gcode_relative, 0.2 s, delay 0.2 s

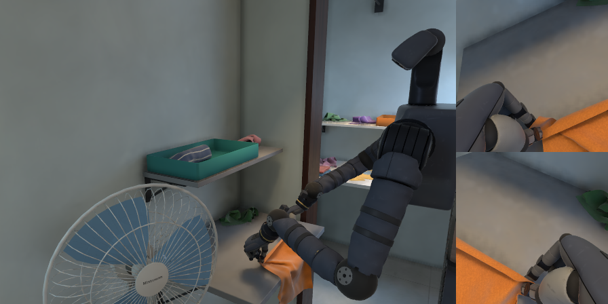R 484 -93 796, -13 38 -91, 99 12 -9, 0, tips 14 40 125, 17 52 126, 6 45 63, -10 43 56, -22 42 51. L 489 135 800, -8 -27 -96, -100 -3 9, 0, tips 16 -44 124, 17 -54 126, 6 -45 63, -10 -43 56, -22 -42 51. Base. Camera 19 1109 1419, 52 -83 -21, -85 -53 0

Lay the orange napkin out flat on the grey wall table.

T1 G91 G1 X19.5 Y-0.7 Z-1.3
T2 G91 G1 X17.9 Y-0.9 Z-1.1 A-0.5 B0.4 C0.9 S0.0
